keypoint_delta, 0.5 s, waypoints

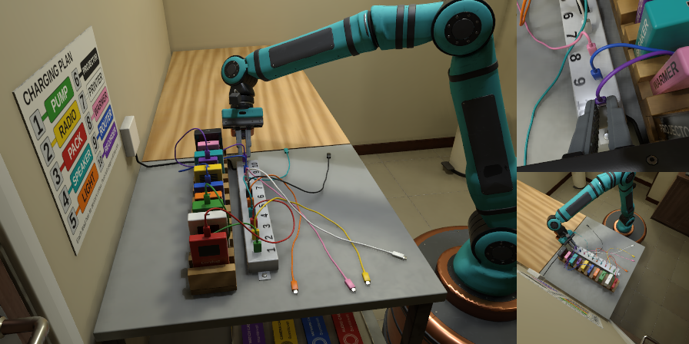R -61 533 956, 2 81 -59, -100 -3 -8, 11. Base. Camera 1399, -2 53 85, 100 4 0

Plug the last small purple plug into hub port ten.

R500513499489500500511501502 B500500500
